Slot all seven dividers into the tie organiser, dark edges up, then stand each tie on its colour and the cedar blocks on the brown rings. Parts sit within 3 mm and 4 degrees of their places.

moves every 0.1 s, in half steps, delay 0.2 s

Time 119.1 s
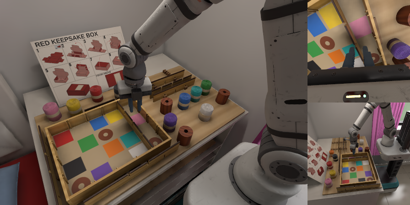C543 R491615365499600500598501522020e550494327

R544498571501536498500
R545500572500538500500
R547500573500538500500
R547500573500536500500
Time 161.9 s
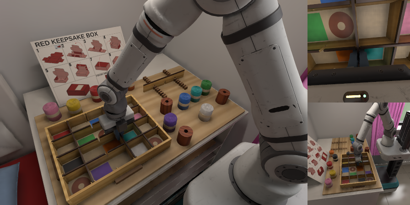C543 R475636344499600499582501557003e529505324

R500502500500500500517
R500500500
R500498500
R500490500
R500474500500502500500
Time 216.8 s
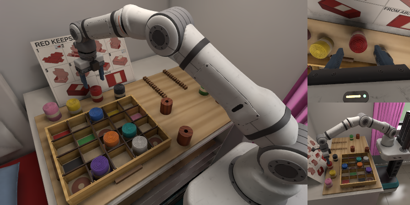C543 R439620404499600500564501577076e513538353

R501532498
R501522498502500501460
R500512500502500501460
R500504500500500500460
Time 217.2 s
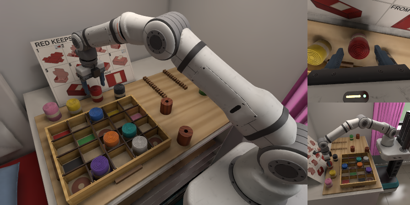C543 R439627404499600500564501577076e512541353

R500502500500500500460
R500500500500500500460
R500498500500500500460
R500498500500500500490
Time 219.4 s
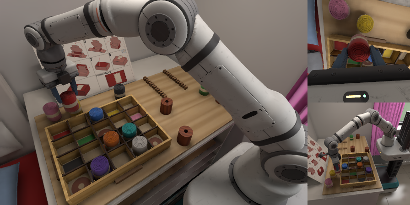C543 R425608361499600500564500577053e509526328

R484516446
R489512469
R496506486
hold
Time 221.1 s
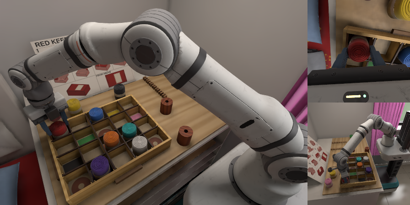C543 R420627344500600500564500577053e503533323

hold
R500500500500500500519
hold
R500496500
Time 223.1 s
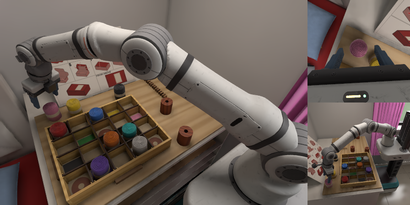C543 R400617373473596512542500591076e501542333

R500526496
R499538497
R500538500
R500532500
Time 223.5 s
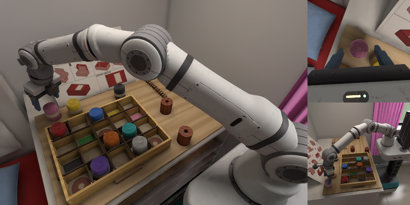C543 R400622372472595512542501591076e500543333

R501520498502500501460
R501510498502500501460
R500504500500500500460
hold
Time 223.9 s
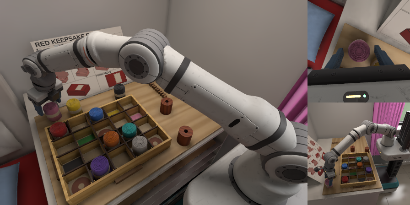C543 R400627372472595513542500591075e499544334

R500500500500500500460
R501500498500500500460
R501500498500500500490
R500500500500500500490
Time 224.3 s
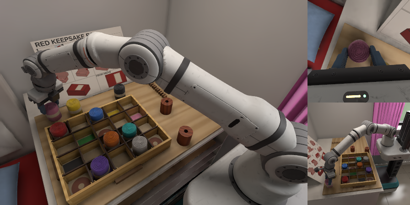C543 R400628372472595513542500591053e499545334

R500500500500500500490
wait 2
R500480500
R503458499
R512430499500498500500
R525414500500496500500
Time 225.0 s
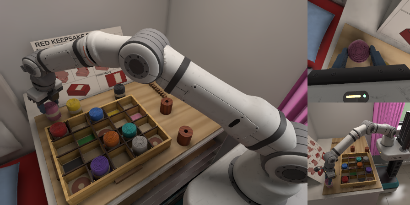C543 R400624372472595512542500591053e500543333

R547414501500494500500
R570428501500494500500
R589454500500496500500
R600476499498496499500
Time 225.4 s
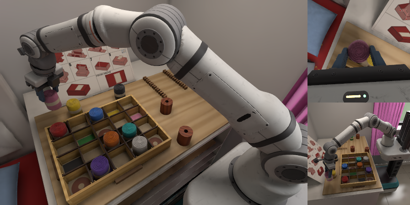C543 R409607372471595512539500592053e510527332

R605490500499496497500
R604496501501496498500
R604500501
R605500500498496499500
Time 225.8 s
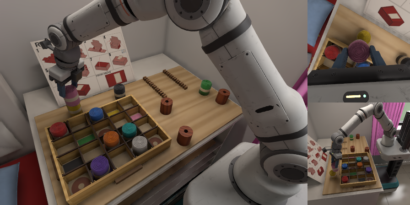C543 R431604372471595511536500593053e525510330

R606500500
R606500500501496498500
R604504501
R602510500498498499500
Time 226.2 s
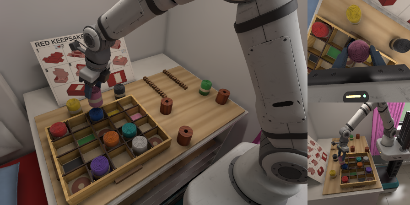C543 R454604372471595510534500594053e540499327

R602516500498496499500
R600520499
R589522500501496498500
R572524500
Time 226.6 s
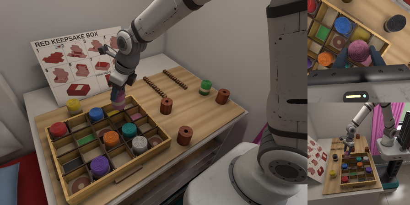C543 R476607372471595509531501595053e552493325

R549520501
R530512500
R512506499
R503502499500498500500
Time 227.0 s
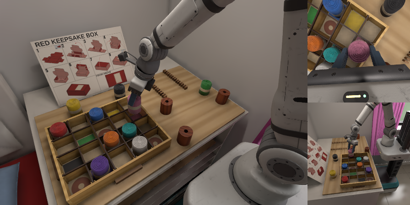C543 R488611372471595509530500595053e557491325

R500500500
hold
R500500500
R500514500
R500530500500502500500
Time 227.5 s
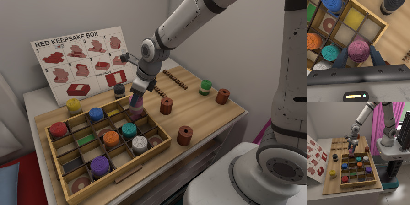C543 R488612372471595509529500596053e557491325

R499544502
R500550500
R500544500
R500534500
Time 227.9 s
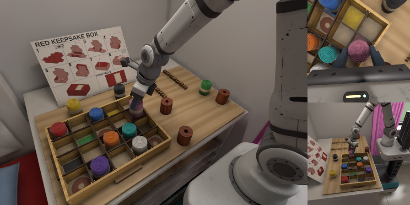C543 R488619372471595509530500595053e552494329

R500524500
R501518498
hold
R500502500
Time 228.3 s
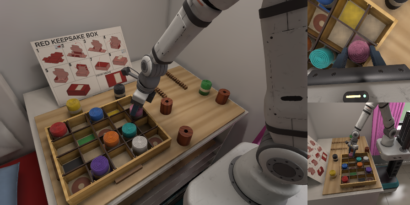C543 R488626372471595509530500595053e548496332

hold
hold
R500498500500500500520
hold
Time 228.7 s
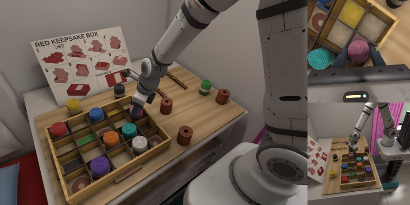C543 R488627372471595509530500595053e548496332

R500494500
R500490500
R502476501501500498500
R507460504499500497503
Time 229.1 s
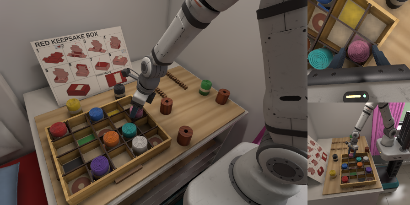C543 R488626372471595509530500595073e549496331

R530450516498500495500
R556450535498500492500
R578470549498500492500
R588490556498500492500
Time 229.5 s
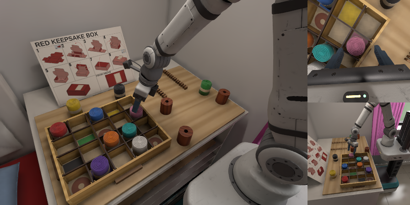C543 R495616376475596508530500595076e557492328

R591500558499500490500
R591502558499500490500
R592502556498500492500
R593500559498500492500
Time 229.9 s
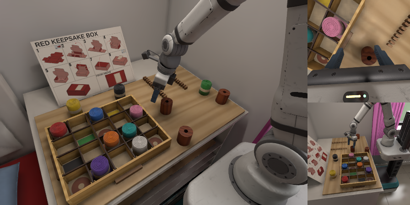C543 R514615388481598506530500595076e564491332

R593500559499500490500
R592502556499500490500
R591502558499500490500
R591502558499502490500
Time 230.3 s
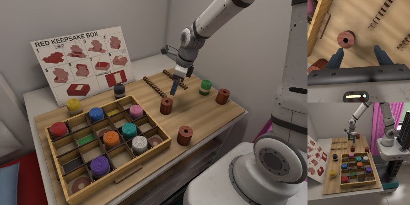C543 R534615400487599504530500595076e570492337

R591502558498502492500
R591502558498500492500
R590504560499500493500
R590506557499500493500
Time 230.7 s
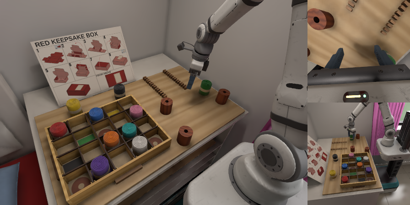C543 R555615412492600502531500595076e575494344

R582508551498500492500
R569512541498500492500
R546512529499500493500
R527508517
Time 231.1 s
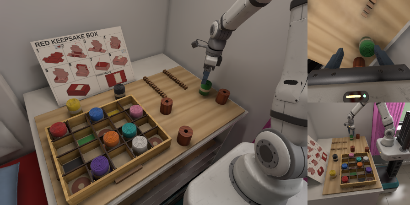C543 R572617423497600500531500595076e581498352

R511504508500500496500
R504502502
hold
hold
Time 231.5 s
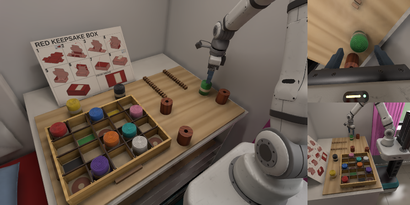C543 R576618425500600500530500595076e582499355

R502512501502500501500
R501526503
R502536501
R500540500
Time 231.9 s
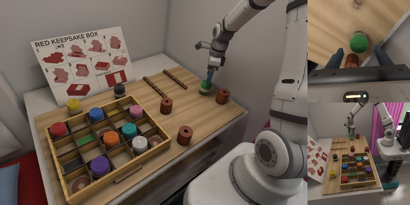C543 R576621426500600501530499595076e582500356

R498532499
R500520500500500500460
R500510500500500500460
R500506500500500500460
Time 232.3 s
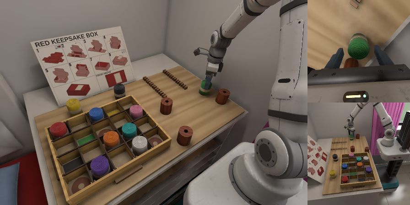C543 R576628426500600501530499595076e581503360

hold
R500500500500500500460
R500498500502500501460
R500498500502500501490
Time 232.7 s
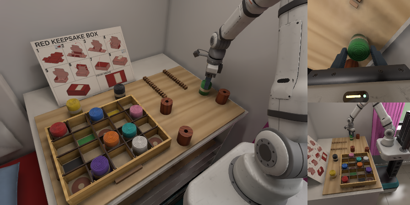C543 R576629426500600501530499595053e581503361

R501500498500500500490
R501500498498500499490
hold
hold
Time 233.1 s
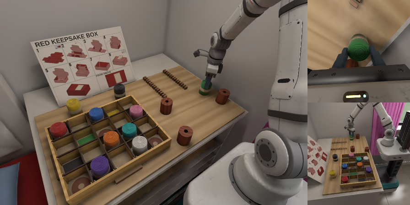C543 R576629426500600501531499595052e581503361

hold
R500478500
R498454499
R489426492
R473412483
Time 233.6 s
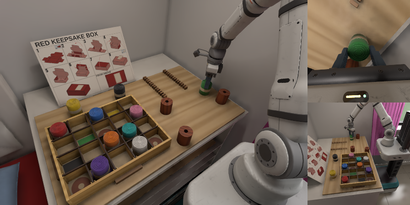C543 R576626426500600501530499595052e581501358

R450422466
R430444453
R417470444
R411488441
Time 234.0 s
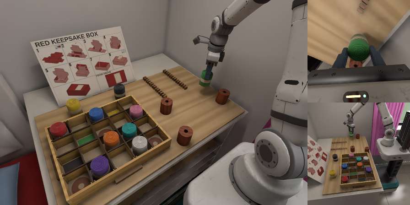C543 R568609420500600501531499595052e578494345

R410496440
R408500439
R409500437
R408500439
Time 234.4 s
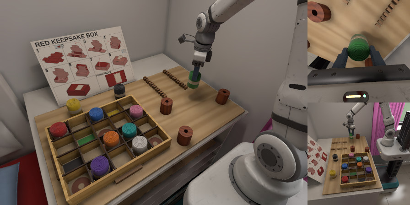C543 R549606408501600501531499595052e572491337

R410500440
R410500440
R408500439
R408500439
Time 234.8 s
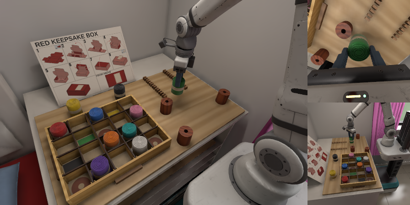C543 R529606395500600501531499595052e566491331

R408502439
R408500439
R408500439
R410500440
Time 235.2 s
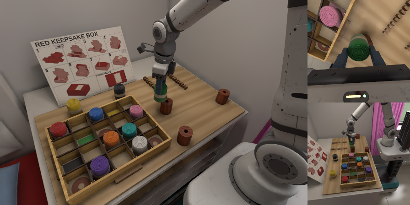C543 R508607382500600501531499595052e559491328

R409502442
R407500441
R408500439
R408500439
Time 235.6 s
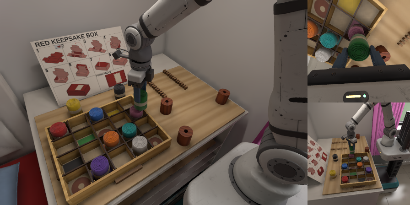C543 R489607369500600501531499595052e549494325

R410502440
R410504440
R408508439
R411512441
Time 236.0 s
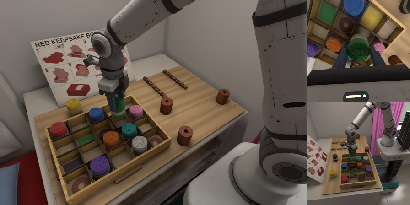C543 R468607356500600500531500595052e538499322

R421518448
R434520458
R453516470499500502500
R472512480
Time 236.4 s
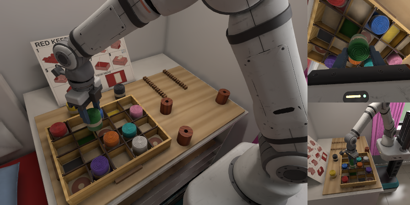C543 R450610344500600500531500595052e526506319

R489506492
hold
hold
hold
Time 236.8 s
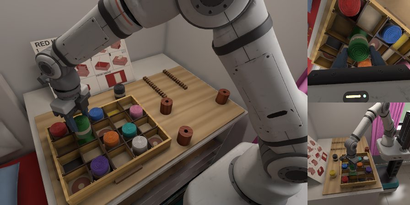C543 R445612340499600500531500595052e523508319

hold
R502514501
R502530501
R500546500
R500550500
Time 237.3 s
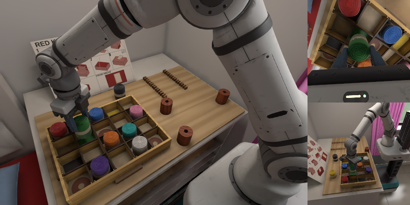C543 R445614340499600500530500595052e522509319

R501546498
R500534500
R500524500
R500518500
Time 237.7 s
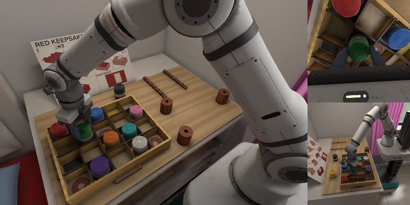C543 R445624340499600500530500595052e518513320

hold
hold
R500500500500498500520
R500498500
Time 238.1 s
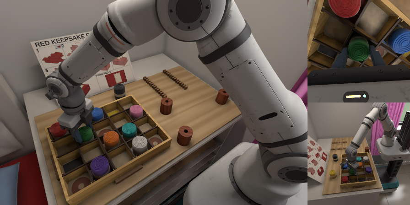C543 R445627340499600500530500595052e517514320

R500496500500500500500
R500490500
R500474500
R496456507500500500504
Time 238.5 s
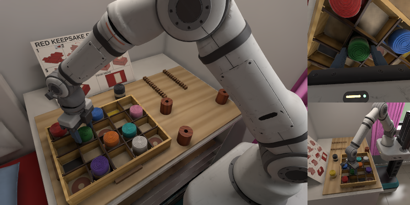C543 R445627340500600500530500595067e518513320

R481446531
R464450558
R449470582
R444490592
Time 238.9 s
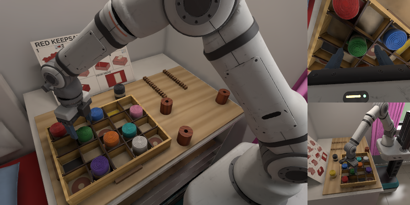C543 R442617345499600500530500595076e519513323

R440502595
R441506593
R448510583
R455512571
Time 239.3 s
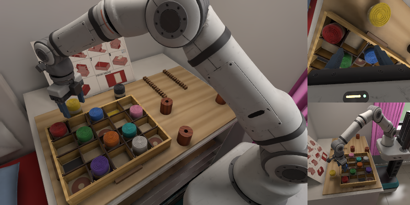C543 R430615365500600500530500595076e510527333

R469512549
R482510529
R493504512
R498500504
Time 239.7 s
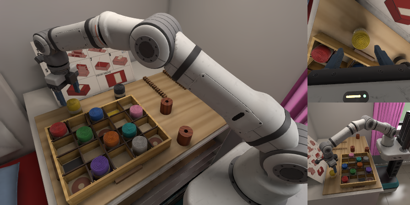C543 R422618378500600500530500595076e504540340

hold
hold
hold
R498512499
R497526496
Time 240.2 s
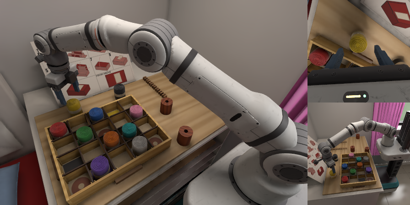C543 R421618379500600500530500595076e504541340

R499538497
R501540498
R500534500
R500522500502502501460
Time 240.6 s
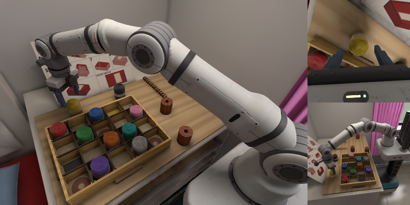C543 R421624379500600500530500595076e503544340

R500510500502502501460
R501504498500500500460
R500502500500500500460
R500500500500500500460
